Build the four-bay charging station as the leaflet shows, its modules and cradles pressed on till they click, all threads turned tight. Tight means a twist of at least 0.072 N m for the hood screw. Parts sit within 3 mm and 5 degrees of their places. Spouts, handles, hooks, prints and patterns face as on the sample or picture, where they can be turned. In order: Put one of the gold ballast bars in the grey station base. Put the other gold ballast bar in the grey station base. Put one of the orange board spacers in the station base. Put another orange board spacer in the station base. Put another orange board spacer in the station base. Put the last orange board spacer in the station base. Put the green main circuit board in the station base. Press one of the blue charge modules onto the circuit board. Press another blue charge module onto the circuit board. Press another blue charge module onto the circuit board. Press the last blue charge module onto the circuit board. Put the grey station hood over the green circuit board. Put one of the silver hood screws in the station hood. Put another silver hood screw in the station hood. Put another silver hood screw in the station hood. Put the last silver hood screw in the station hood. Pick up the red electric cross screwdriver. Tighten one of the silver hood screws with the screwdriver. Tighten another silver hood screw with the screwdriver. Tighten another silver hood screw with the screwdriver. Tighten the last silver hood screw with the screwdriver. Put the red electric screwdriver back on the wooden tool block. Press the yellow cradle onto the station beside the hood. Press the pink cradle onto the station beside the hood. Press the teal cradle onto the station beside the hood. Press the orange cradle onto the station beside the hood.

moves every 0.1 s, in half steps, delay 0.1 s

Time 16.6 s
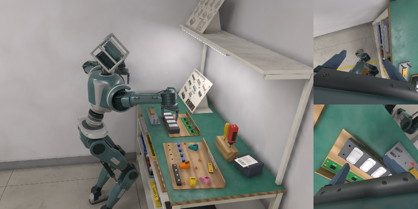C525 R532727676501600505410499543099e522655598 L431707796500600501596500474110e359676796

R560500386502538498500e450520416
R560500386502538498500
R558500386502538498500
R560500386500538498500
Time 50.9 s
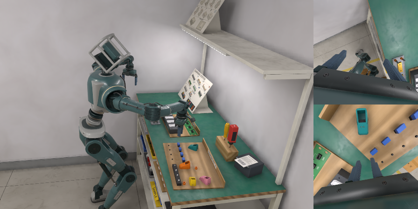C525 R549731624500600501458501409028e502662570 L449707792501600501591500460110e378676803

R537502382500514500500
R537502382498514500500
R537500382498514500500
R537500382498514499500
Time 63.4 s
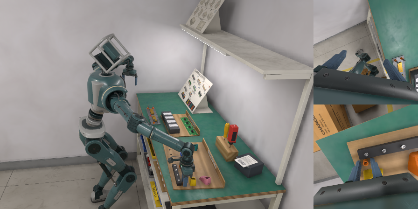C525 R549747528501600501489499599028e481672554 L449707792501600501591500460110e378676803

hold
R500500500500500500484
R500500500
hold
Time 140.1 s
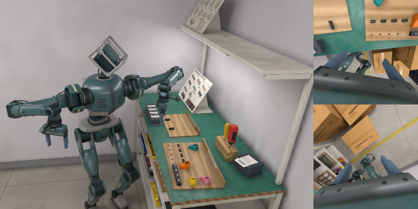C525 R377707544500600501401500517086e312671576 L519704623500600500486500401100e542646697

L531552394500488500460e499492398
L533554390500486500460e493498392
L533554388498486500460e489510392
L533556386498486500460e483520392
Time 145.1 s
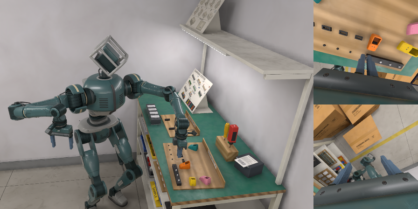C525 R386707543500600501401500510086e318671570 L545733569500600500518500402008e529663642

B496506557
B495506564
B495506570
B495507574
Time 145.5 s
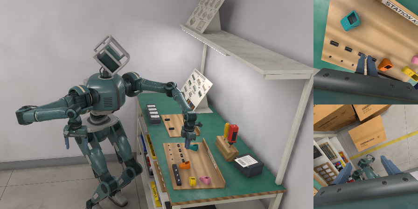C525 R403707542500600501400500497086e336671558 L557733590500600500531500405008e531663663

B495508578
B494508581
B494508584
B494508585
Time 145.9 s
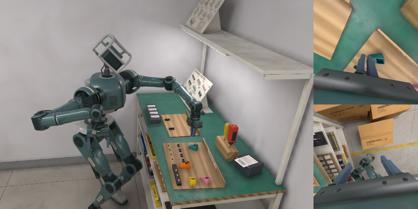C525 R435707547500600501404500472086e362671546 L572733632500600500554500416008e529663693

B494508586
B494508585
B494508583
B494508580
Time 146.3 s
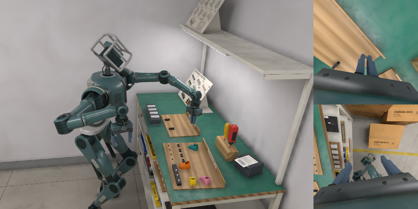C525 R464707560500600501414500449086e394671541 L576733676500600500573500432008e519663724

B494507577
B495507572
B496506567
B496506561
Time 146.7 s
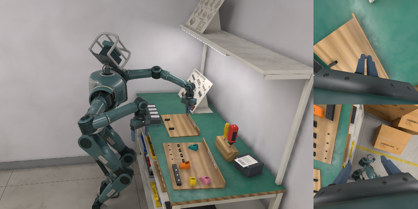C525 R487707577500600501428500431086e423671543 L570733715500600500586500450008e504663750

B496505555
B497505547
B497504539
B498503531
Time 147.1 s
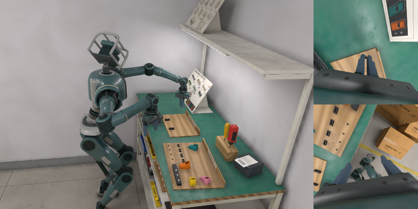C525 R500707592500600500440500420086e443671548 L560733742500600500593500464008e489663766

B499502522
B499501513
hold
hold
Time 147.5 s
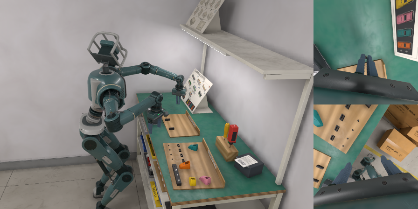C525 R506707600500600500446500416086e452671552 L554733753500600500596500471008e482663772

hold
hold
hold
hold
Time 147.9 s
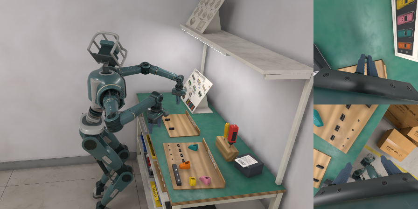C525 R506707600500600501446500416086e451671552 L554733753500600500596500471008e482663772

E490500
E468500
E437500
E404500
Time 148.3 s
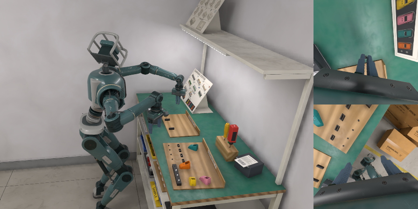C525 R506707600500600501446500416086e451671552 L554733753500600500596500471008e482663772

E375500
E355500
E345500
E346500
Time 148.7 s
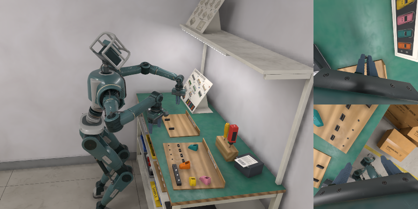C525 R506707600500600501446500416086e451671552 L554733753500600500596500471008e482663772

E358500
E380500
E411500
E446500
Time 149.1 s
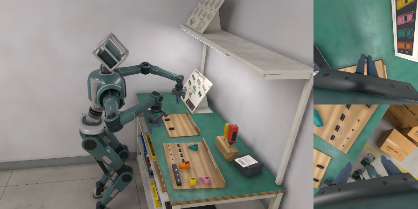C525 R506707600500600501446500416086e451671552 L554733753500600500596500471008e482663772

hold
hold
hold
hold
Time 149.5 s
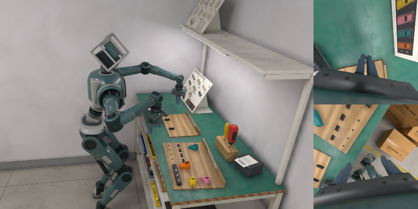C525 R506707600500600501446500416086e451671552 L554733753500600500596500471008e482663772

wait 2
L474498500500496500500
L446498502500492500500
L418494505500484500500
L402494504500480500500
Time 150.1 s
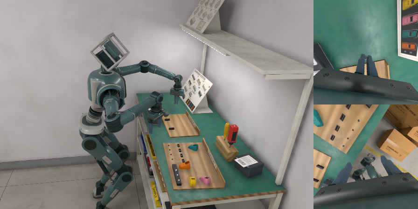C525 R506707600500600501446500416086e451671552 L549733753500600500596500474008e479660777

L391494501500474500500
L383494502498472502500
L381494502498470502500e430470560
L381494504500470502500e429472552
